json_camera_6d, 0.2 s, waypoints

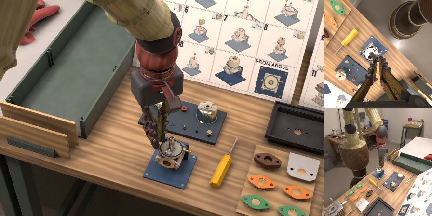R -12 57 1143, -1 69 72, -91 30 -30, 6. Base. Camera 947, 2 -70 -71
{"arm": {"position": [-0.012, 0.057, 1.143], "rotation": [0.424, 0.655, -0.626, -0.906, 0.298, -0.302], "gripper": 0.006}, "base": [0.000, 0.000, 0.000]}

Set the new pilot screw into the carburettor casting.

{"arm": {"position": [-0.011, 0.061, 1.146], "rotation": [0.424, 0.654, -0.626, -0.906, 0.298, -0.302], "gripper": 0.000}, "base": [0.000, -0.001, 0.000]}
